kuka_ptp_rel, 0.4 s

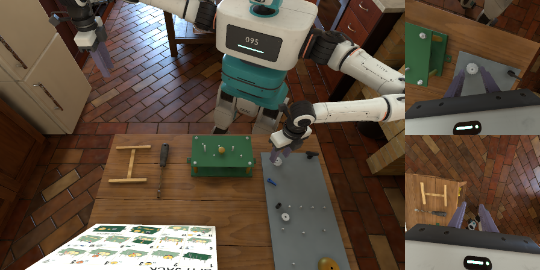R joints 132 62 -112 81 -74 108 -101, 450 -441 280, 0 0 -100, -88 -48 0, 40. L joints 99 62 -105 127 -91 82 -63, 358 248 55, 0 0 -100, -80 60 0, 48. Torso joints 372. Base. Camera 844 210 812, -47 -30 -83, -49 87 -3

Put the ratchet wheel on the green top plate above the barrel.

R: PTP_REL {A1 -0.13, A2 0.16, A3 -0.07, A4 0.25, A5 -0.06, A6 -0.22, A7 0.06}
L: PTP_REL {A1 -0.61, A2 -0.41, A3 -2.22, A4 -0.40, A5 -1.80, A6 -2.10, A7 -0.80}
SET_torso({t1 1.9})
